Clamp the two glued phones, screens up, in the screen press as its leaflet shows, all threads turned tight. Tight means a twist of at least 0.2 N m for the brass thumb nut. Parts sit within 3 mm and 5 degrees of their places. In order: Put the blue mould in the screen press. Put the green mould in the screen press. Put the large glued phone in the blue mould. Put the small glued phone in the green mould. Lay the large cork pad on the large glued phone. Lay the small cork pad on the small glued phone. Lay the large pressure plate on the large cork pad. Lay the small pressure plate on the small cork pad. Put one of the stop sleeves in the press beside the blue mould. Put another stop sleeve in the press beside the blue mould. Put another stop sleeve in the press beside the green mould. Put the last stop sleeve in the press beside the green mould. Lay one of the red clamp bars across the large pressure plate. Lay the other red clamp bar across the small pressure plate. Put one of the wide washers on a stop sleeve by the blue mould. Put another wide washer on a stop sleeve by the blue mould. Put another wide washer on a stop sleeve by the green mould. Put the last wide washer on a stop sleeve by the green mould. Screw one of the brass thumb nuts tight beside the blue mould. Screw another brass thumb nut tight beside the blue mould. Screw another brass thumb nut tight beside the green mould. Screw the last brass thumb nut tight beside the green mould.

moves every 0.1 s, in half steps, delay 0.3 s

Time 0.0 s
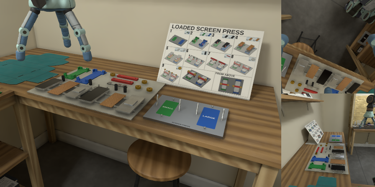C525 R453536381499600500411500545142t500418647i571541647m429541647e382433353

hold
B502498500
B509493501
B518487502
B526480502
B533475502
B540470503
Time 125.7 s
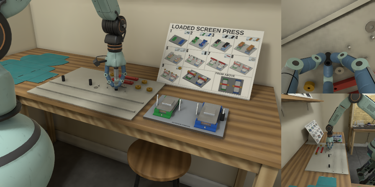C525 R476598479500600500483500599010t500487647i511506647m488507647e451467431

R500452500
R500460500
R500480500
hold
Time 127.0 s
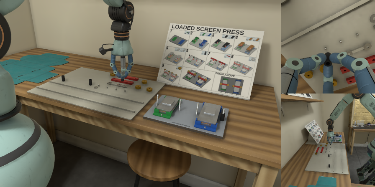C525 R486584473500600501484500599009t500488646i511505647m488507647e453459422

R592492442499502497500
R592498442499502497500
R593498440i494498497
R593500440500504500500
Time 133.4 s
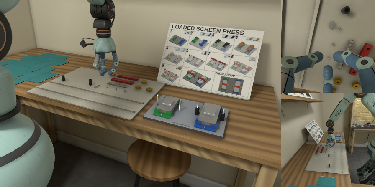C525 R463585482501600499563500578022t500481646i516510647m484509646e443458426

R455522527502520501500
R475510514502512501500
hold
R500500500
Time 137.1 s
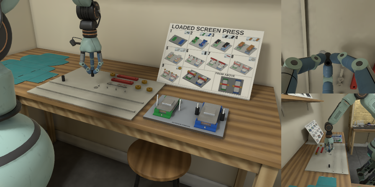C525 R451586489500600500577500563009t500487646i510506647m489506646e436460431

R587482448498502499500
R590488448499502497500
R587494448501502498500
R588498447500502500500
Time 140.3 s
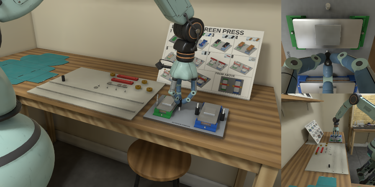C525 R538594435500600501582500558009t500487646i511506647m489506646e482471406

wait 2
Rt500503499i496497498m504498498
Rt500501500i499500500m501500500
Rt500498500i502501500m498501500
Rt500497500i503502500m497502500
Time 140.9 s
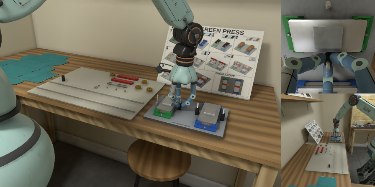C525 R539596435500600501582500558009t500487646i511506647m489506646e483473407

hold
hold
Ri502501500m499501500
Rt500499500m499501500
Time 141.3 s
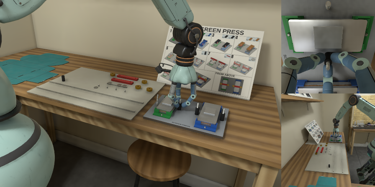C525 R539596435500600501582500558013t500485646i512507647m487507647e483473407

R500486500
R500458500
R494438501t500498500i502501500m498501500
R488430506
R469444517
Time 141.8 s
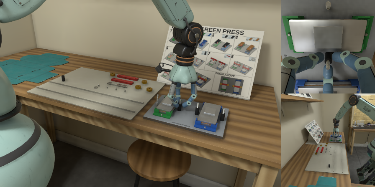C525 R539595435500600501582500558018t500483646i515508647m485508646e483472407

R442468530
R421488540500498500500
R409498546
R404500550
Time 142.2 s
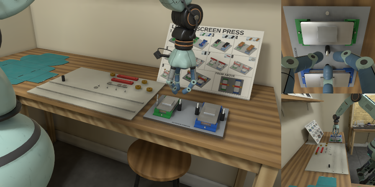C525 R535582437500600501582499558022t500481646i516509647m484509646e477464405

R403500552501498503500
R403500549
R403500549
R401500551500498500500
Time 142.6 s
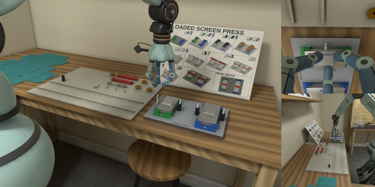C525 R517581446501600501581499558022t500481646i517509647m483509646e466458409

R404500550
R404500550
R404500550501498503500
R401500551
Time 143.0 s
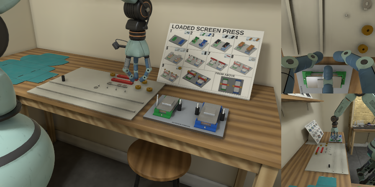C525 R496581457500600501580499560022t500481646i517509647m483509646e456454414

R404500547
R403500549500498500500
R404500550
R404502550
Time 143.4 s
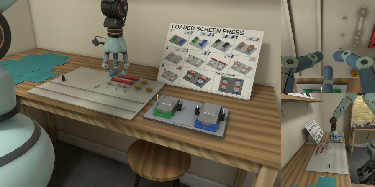C525 R475581469500600500580500560022t500481646i517509647m483509646e447453419

R403502549501498503500
R403506549
R404514547
R408522548500498500500
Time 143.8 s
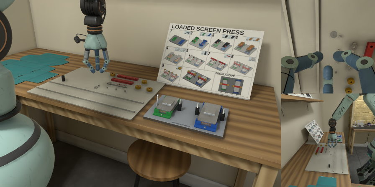C525 R455581479501600500579499561022t500481646i517509647m483509646e437454424

R408528548
R411532543
R417534542502498501500
R429530536
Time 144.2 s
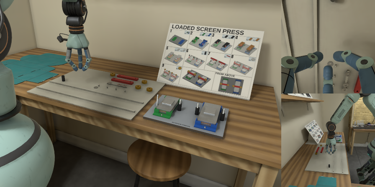C525 R434583490500600500578500562022t500481646i517509647m483509646e428458431

R446522528501498503500
R466514518
R485506507
hold
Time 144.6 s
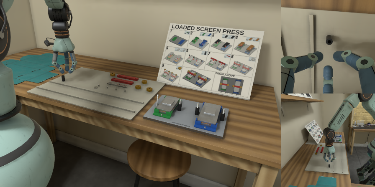C525 R416590499501600500578500563022t500481646i517509647m483509646e419466439

hold
hold
R501514498
R501526498
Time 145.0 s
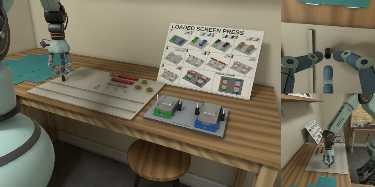C525 R412592502500600500577500563022t500481646i517509647m483509646e417469440

R501528498
R500522500
R500514500
hold
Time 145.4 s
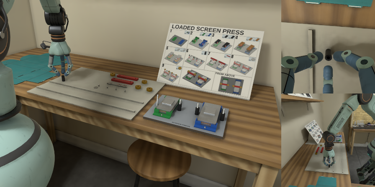C525 R412595501499600500577501563022t500481646i517509647m483509646e417470441

hold
Rt500504500i495497500m504498500
R500500500
Rt500504500i495497500m504498500
Rt500504500i495497499m504497500
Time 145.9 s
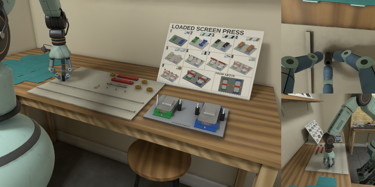C525 R412598502500600500577500563022t500481646i517509647m483509646e417472443

Rt500504500i495497499m504497500
Rt500505500i497498500m504497500
Rt500502499i496498498m504498498
Rt500505497i492496495m508496495
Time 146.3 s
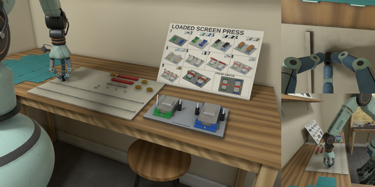C525 R412598502499600500577500563013t500486646i512507647m487507647e417472443

R500498500t500506496i490495494m509495494
R500484500i491495495m508496495
R500468500
R500456500t500505497
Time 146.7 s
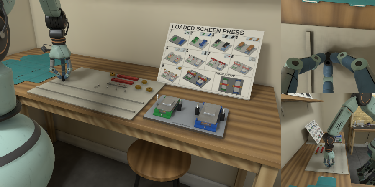C525 R412598502500600500577500563010t500487647i511506647m489506647e417472443

R501454498
R500468500
hold
hold
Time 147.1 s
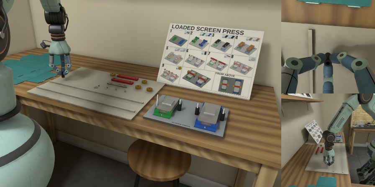C525 R412592502500600500577500563009t500487646i510505647m489506646e417468440

hold
R526492487500490500500
R554482472501480498500
R572474463501478498500
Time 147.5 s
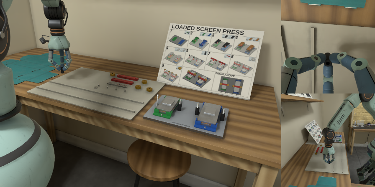C525 R412588502500600500577500563009t500487646i510505647m489506646e417466438

R581472457500478500500
R588472454498478499500
R590476455498478499500
R591482454498478499500
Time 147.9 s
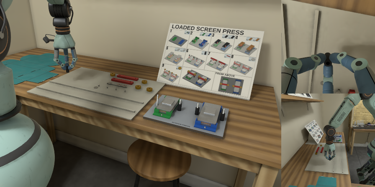C525 R422585496500600501570500572009t500487646i510505647m489506646e422461434

R592488452501478498500
R592494452501478498500
R595498451498478499500
R594500453498478499500
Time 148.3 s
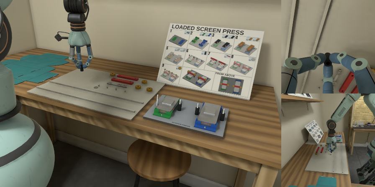C525 R441579486500600500557500582009t500487646i510505647m489506646e431454426

R592500452498478499500
R592500452499478497500
R592500452501478498500
R595500451501476498500
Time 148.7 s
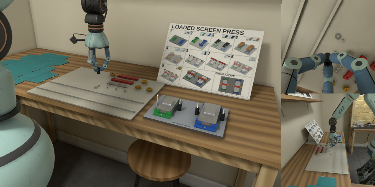C525 R461579475500600501542499591009t500487646i510505647m489506646e440452421

R593500450498478499500
R592500452498478499500
R591500454499478497500
R591500454499478497500
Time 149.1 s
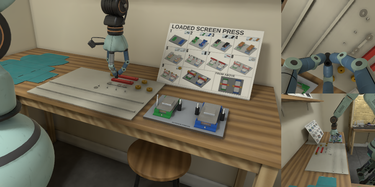C525 R480579465500600502526499596009t500487646i510505647m489506646e449451416

R591500454500478500500
R585502455500478500500
R575502459499478497500t500505498i491497495m507495496
R557508471499482497500
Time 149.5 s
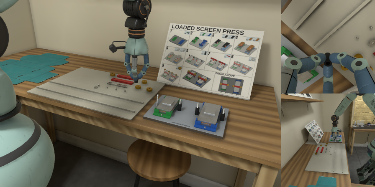C525 R500579454500600501510499599009t500487646i510505647m489506646e458453411

R535516481500488500500
R517512490500494500500
R505504496
hold
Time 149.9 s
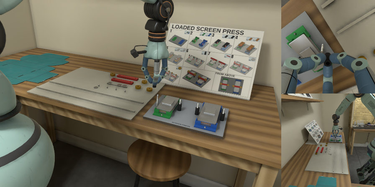C525 R516579446499600502495498600009t500487646i510506646m488506646e466456408

hold
R499504502498500499500
R499508502i493496497m509497496
R500514500
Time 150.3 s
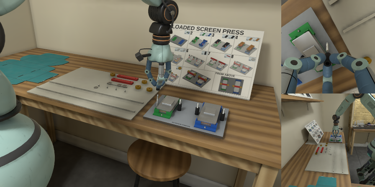C525 R518581444499600502492498600009t500487646i510506646m488506646e468458408

R500522500
R500532500
R500538500i491496495m508495496
R500540500
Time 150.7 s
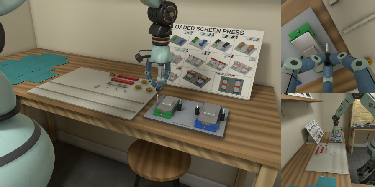C525 R518583444500600501492499600009t500487646i510506647m489506646e468459409

R500540500
R500534500
R500528500
R500514500
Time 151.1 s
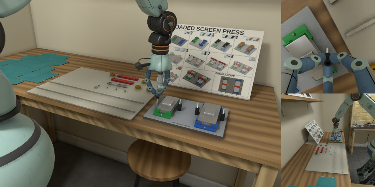C525 R518590444500600501492499600009t500487646i510505646m489506646e471463411

hold
hold
Rt500504498i494497497m506497497
Rt500501499i498499499m502499499
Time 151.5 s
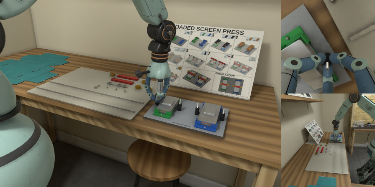C525 R518596444500600501492499600009t500487646i510505646m489506646e473466413

Rt500499500i501501500m499501500
Rt500497500i503502500m497502500
Rt500497500
hold
R500496500t500499500i503502500
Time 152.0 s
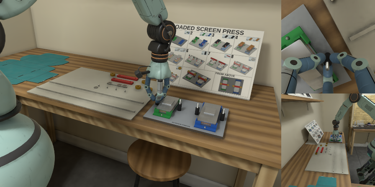C525 R518596444500600501492499600011t500486646i511506647m488507647e473466413

R500474500
R499448502t500494500i506504500m495503500
R495432507500504500500t500490500i509505500m492505500
R490436515500510500500
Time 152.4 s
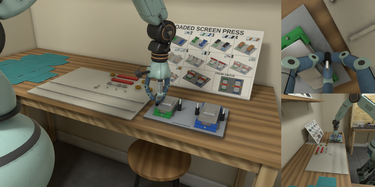C525 R518596444500600501492499600017t500483646i513507646m486508646e473466412

R477456537500514500500i505503500
R463480560500516500500
R452492579500518500500m499501500
R445498586499518502500
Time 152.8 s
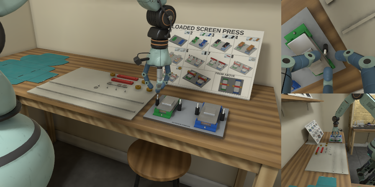C525 R517583446500600501495499600033t500475646i521512646m480512646e468459409

R443502589499518502500
R444506588500518500500
R444510588502518501500
R443516589502518501500
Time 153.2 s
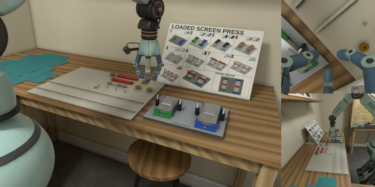C525 R508580461500600500508500600037t500473646i523513646m477513646e462459416

R445524586500518500500
R447530583500518500500
R451534578502518501500
R455534571502518501500
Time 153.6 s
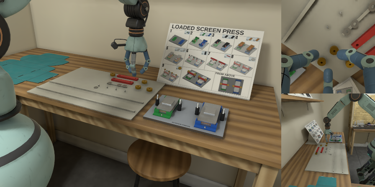C525 R496582481500600500522500598037t500473646i523513646m477513646e457465426

R464528555502518501500
R474520541502516501500
R487512522502510501500
hold
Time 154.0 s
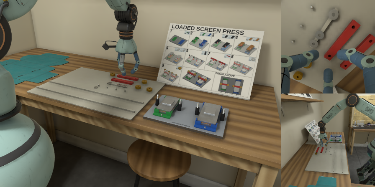C525 R485589498500600499535501594037t500473646i523513646m477513646e453475436

R500500500
hold
R500504500
R500522500
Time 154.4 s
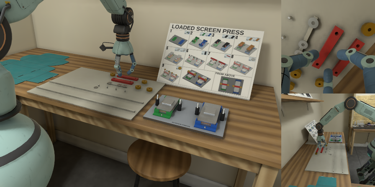C525 R482592503500600500542500591037t500473646i523513646m477513646e452480439

R497538501
R497544501
R500538500
R500520500
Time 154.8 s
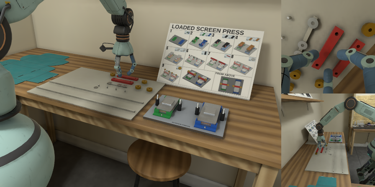C525 R482594503500600500542500591037t500473646i523513646m477513646e452481440

R500506500
hold
Rt500504500i496498500m504498500
hold
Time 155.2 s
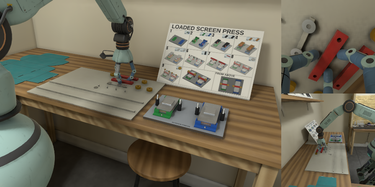C525 R482601503500600500542500591037t500473646i523513646m477513646e453485442

hold
Rt500504500i496498500m504498500
Ri496498500m504498500
Rt500499500i496497500m499500500
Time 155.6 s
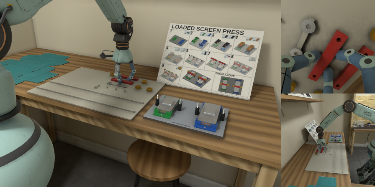C525 R482601503500600500542500591031t500476646i520512646m480512646e453485442

Ri496497500m499500500
Ri495497500
Rt500505499i497498499m504497499
Rt500509498i495496497m508495497
R501500498
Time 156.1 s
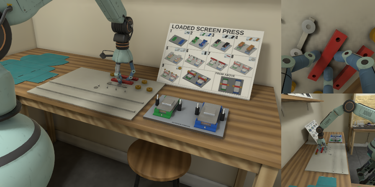C525 R482601504500600500542500591028t500476647i516510647m481511647e453485442

R500484500t500506498
R502468501i497495498m503496499
R500454500m502496499
R500452500i498495498m501495499
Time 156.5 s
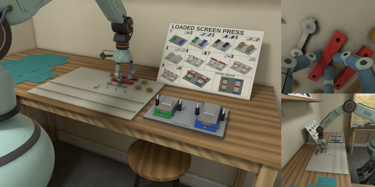C525 R482601503500600500542500591022t500478647i514510646m485510646e453485442

R500466500
hold
Ri496496498m504497498
hold
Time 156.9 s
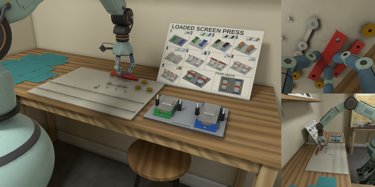C525 R482592504500600500542500591022t500477647i514509646m485509646e452480439

R502498497
R522490479498500499500
R545480460
R563472444497500501500
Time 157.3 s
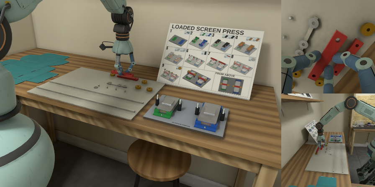C525 R482591503500600500542500591021t500477647i513509646m486510645e452479439

R571470433
R576472429
R579474428497498501500
R577482427
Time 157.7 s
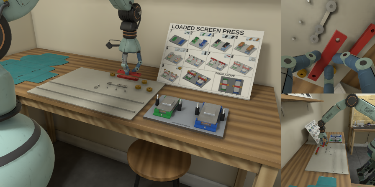C525 R492587494500600499542501591021t500477647i513509645m487510645e455475434

R581490425497500501500
R580496427
R580498427496500499500
R579500426
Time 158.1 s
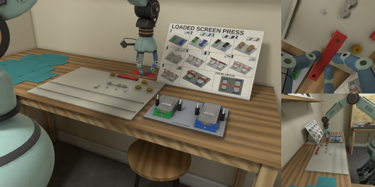C525 R509582478499600498541502591021t500477647i513509645m487510645e463470426

R579500426t500507497m502496498
R581500425498500499500
R581500425
R579500426497500501500
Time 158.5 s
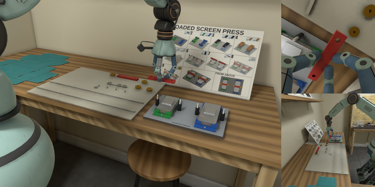C525 R526582461499600496541504591021t500477647i513509645m487510645e471470419

R577500427496500499500
R580500427
R579500426
R571502433497500501500
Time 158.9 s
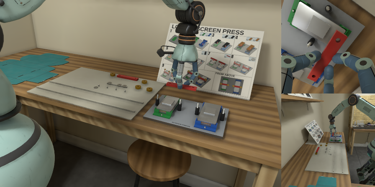C525 R543582445498600495541505591021t500478647i513510645m487510645e480472411

R562506443
R542520461
R523532477
R508524491
